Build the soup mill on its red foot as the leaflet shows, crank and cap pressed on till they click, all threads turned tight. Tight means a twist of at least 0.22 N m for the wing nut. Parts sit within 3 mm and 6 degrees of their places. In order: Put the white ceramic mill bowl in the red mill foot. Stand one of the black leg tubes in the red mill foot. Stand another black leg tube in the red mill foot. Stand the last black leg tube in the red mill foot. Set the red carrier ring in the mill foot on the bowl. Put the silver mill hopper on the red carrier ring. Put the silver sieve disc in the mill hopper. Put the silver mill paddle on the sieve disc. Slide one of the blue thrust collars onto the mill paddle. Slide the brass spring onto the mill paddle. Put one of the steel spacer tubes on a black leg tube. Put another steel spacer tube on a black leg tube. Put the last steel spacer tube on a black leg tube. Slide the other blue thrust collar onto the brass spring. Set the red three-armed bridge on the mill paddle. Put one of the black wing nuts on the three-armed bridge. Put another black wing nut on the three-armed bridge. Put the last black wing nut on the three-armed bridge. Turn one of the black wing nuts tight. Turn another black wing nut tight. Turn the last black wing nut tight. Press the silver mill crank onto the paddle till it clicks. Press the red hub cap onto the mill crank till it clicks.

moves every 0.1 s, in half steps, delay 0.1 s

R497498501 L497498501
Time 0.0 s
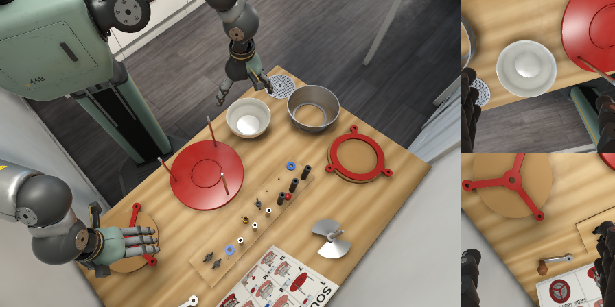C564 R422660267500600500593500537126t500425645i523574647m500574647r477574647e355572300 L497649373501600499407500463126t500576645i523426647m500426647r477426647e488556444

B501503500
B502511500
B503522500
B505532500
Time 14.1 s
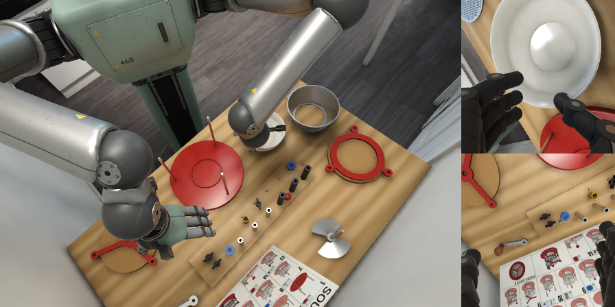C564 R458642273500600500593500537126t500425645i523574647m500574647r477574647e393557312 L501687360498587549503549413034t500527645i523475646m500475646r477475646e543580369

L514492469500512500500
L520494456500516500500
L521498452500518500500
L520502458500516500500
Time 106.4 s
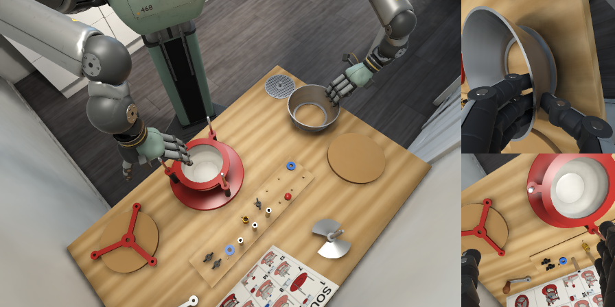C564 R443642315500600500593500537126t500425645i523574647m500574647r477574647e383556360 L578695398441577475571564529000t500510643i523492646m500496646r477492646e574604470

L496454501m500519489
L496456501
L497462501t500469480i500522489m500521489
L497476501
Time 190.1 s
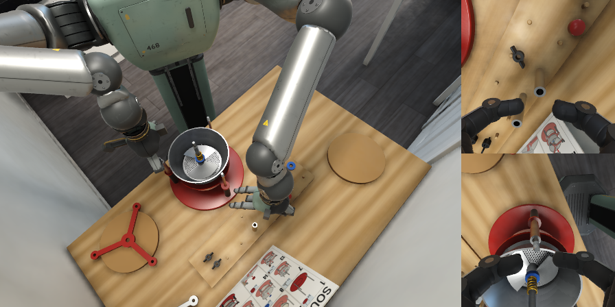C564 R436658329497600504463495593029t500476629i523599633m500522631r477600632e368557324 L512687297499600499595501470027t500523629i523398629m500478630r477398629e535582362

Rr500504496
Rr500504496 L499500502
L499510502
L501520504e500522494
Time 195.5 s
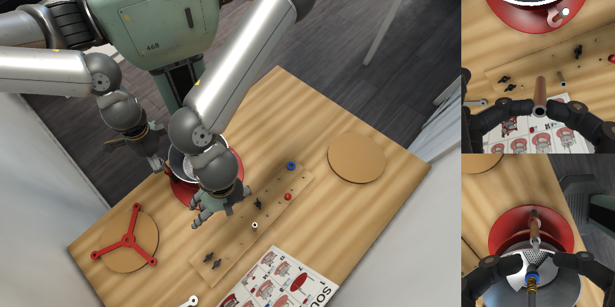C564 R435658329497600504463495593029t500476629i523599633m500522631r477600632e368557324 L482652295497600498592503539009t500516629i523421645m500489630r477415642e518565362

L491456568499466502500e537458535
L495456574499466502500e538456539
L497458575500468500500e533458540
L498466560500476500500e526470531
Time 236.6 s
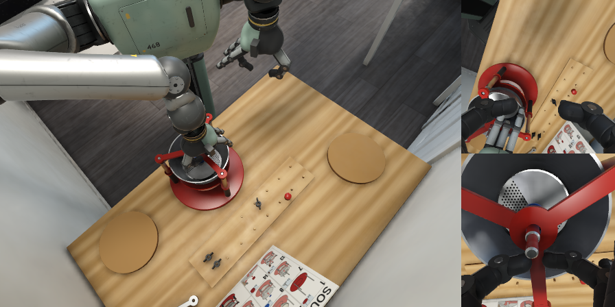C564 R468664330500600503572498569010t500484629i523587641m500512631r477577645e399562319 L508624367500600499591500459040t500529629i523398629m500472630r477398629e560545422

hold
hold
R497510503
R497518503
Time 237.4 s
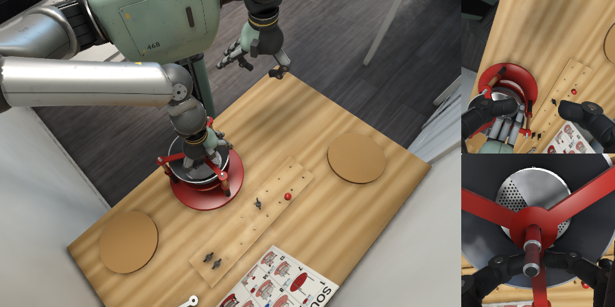C564 R468668331500600504572498569010t500484629i523587641m500512631r477577645e401564318 L508624367500600499591500459040t500529629i523398629m500472630r477398629e560545422

R497500501t500516490m500473478
Rt500506497m500489494
R497498501t500499500m500499500
Rm500501500
Rt500499500
Rt500499500m500501500
Rt500497500m500502500
Rt500493500i500505497m500507499r500508496
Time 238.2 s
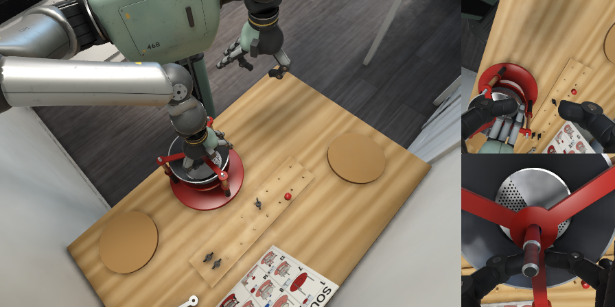C564 R468668331500600504572498569015t500482629i523587641m500514632r477577645e400564318 L508624367500600499591500459040t500529629i523398629m500472630r477398629e560545422

Rt500491500i500508494m500510499r500514492
Rt500495500i500511492m500507499r500514492
Rt500499500i500511492m500503500r500513492
Ri500508493r500510494
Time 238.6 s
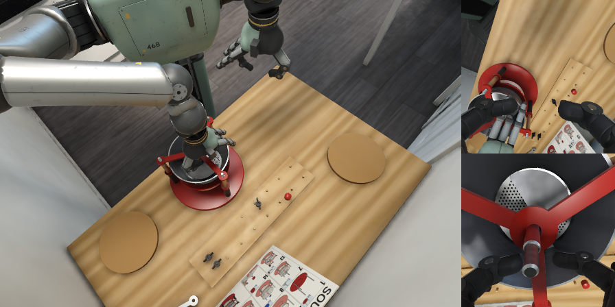C564 R468668331500600504572498569029t500475629i523596635m500522631r477590638e400564318 L508624367500600499591500459040t500529629i523398629m500472630r477398629e560545422

R497494501r500508494
R499474502i500504496r500506495
R499450502i500504496
R499434504i500504496
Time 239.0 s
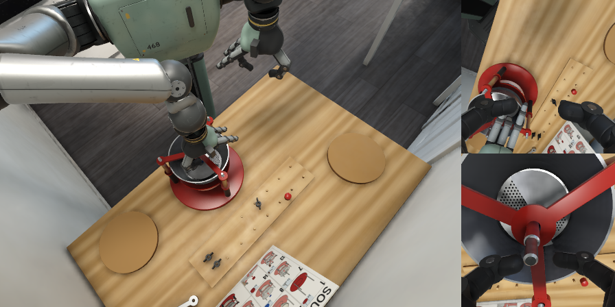C564 R468664330500600504572498569028t500476629i523598633m500522631r477600631e400563318 L508624367500600499591500459040t500529629i523398629m500472630r477398629e560545422

R498432499500498500500m500499500e487462521
R499448477500492500500r500501499e492470518
R501470452500484500500
R505494426500474500500
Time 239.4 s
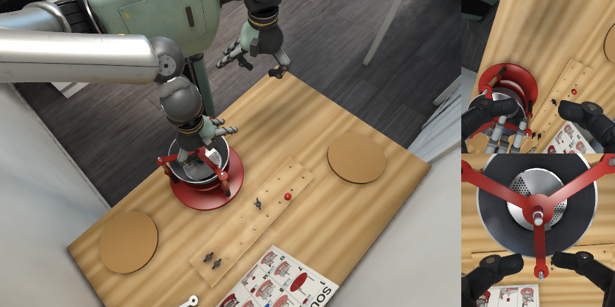C564 R468651326500600503568498573028t500476629i523598633m500521631r477602629e397555323 L508624368500600499591500459040t500529629i523398629m500472630r477398629e560545422

R505514405498466499500i500504496
R505524399498466499500
R505524399498466499500e532512498
R504524401496466499500
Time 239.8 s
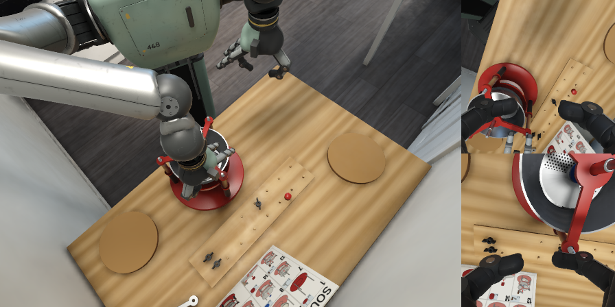C564 R470655306499600503550498586027t500476629i523598633m500521631r477602629e400558322 L508624367500600499591500459040t500529629i523398629m500472630r477398629e560545422

R503528404496466499500i500504496
R502548415496468499500
R503568425496474499500e531572470
R503582438499478497500e527586467
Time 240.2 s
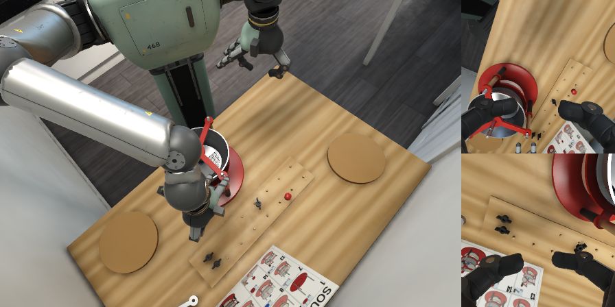C564 R472666284499600501526499597027t500476629i523597634m500521631r477602629e409567318 L508624368500600499591500459040t500529629i523398629m500472630r477398629e560545422

R501590444499480497500i500504496e529586474
R500588448498482499500e533586481
R502588448498482499500e538592487
R501580444496480499500e545596496
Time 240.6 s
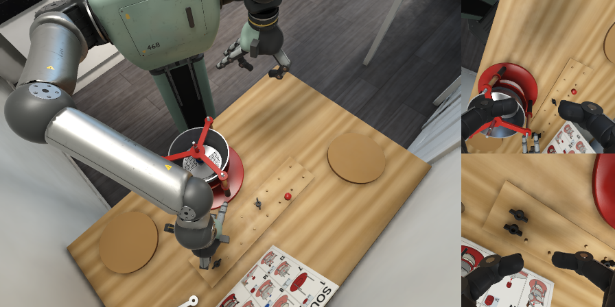C564 R472684273499600502514498599027t500476629i523597634m500521631r477602629e414581315 L508624367500600499591500459040t500529629i523398629m500472630r477398629e560545422

R501570444496480499500i500504497e551590506
R499560462498486499500e547578511
R500548485498492499500
R499526497i500504496
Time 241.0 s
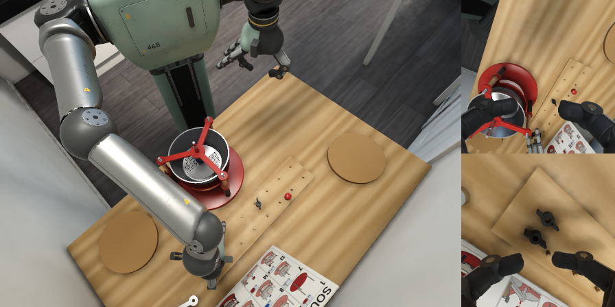C564 R473700263500600501501499600027t500476629i523599632m500521631r477602629e424602315 L508624367500600499591500459040t500529629i523398629m500472630r477398629e560545422

hold
Ri500504497 L497498503
Ri500503498
Ri500503497
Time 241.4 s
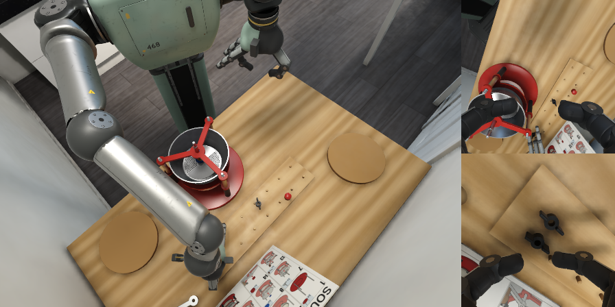C564 R473701263500600501501499600027t500476629i523601631m500521631r477602629e424602315 L508624368500600499591500459040t500529629i523398629m500472630r477398629e561545422

hold
Ri500502498
R494498505
hold
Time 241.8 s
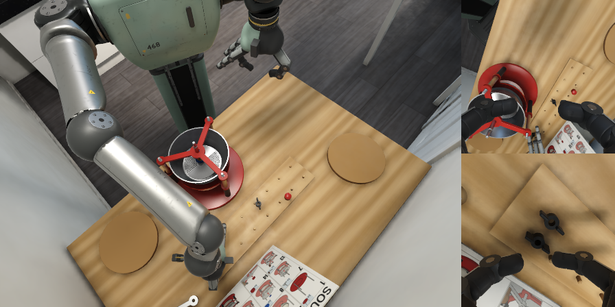C564 R473701263500600500501500600027t500476629i523600631m500521631r477602629e424602315 L508624367500600499591500459040t500529629i523398629m500472630r477398629e561545422

hold
hold
R499510502
R499524504
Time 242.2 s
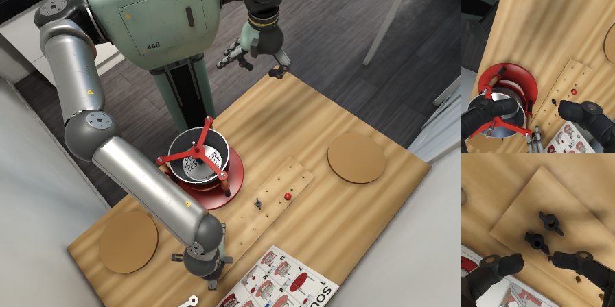C564 R473701263500600500501500600027t500476629i523601631m500521631r477602629e424602315 L508624368500600499591500459040t500529629i523398629m500472630r477398629e561545422

R499532504500502500500
R497530501
R497530503
R497526503
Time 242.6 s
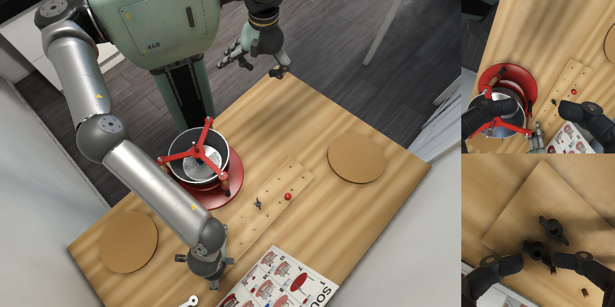C564 R473708263500600501502499600027t500476629i523601631m500521631r477602629e426607316 L508624367500600499591500459040t500529629i523398629m500472630r477398629e561545422

R497514503
R497504503
hold
Rt500502500i500502498m500498500
Rt500505500m500495500
Rt500509500m500491500
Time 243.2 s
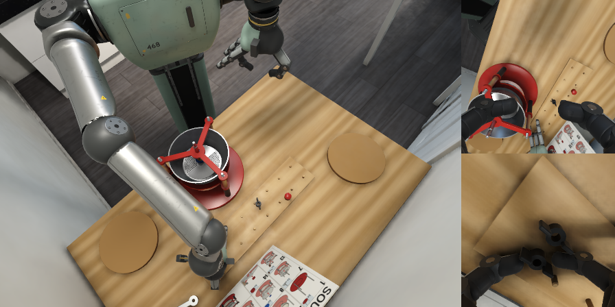C564 R473711263500600501502499600027t500477629i523601631m500521631r477602629e427610317 L508624368500600499591500459040t500529629i523398629m500472630r477398629e561545422

Rt500510500m500495500
Rt500503500m500495500
Rt500498499i500502498m500497498
Rt500500498i500499500m500492496r500496503
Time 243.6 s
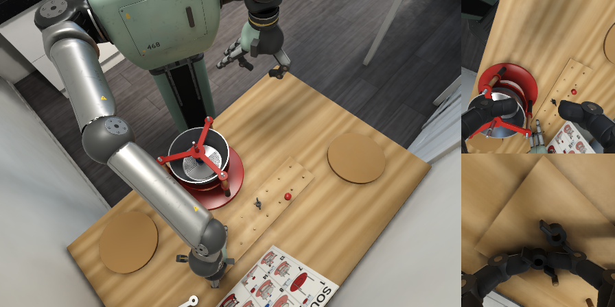C564 R473711263500600500502500600014t500484630i523601631m500516631r477602629e427610317 L508624368500600499591500459040t500529629i523398629m500472630r477398629e561545422

Rt500504496i500496503m500488493r500494505
R497496503i500494505r500494505
R497482503t500506497i500495504m500491496r500494505
R495466503t500505498i500496502m500493497r500494505
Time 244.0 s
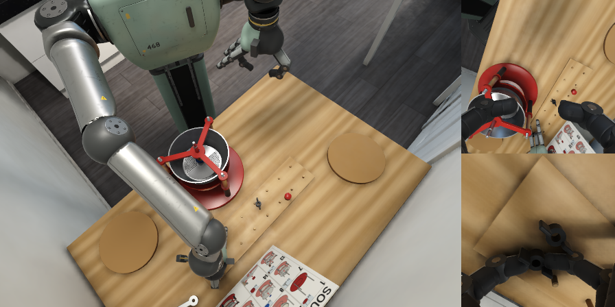C564 R473711263500600501502499600013t500482628i523594637m500513630r477599632e427610317 L508624368500600499591500459040t500529629i523398629m500472630r477398629e561545422

R495460503t500503499i500497502m500494498r500493505
R496466505i500498501m500495498r500493504
R497478503i500495503r500493504
Ri500496502r500493504
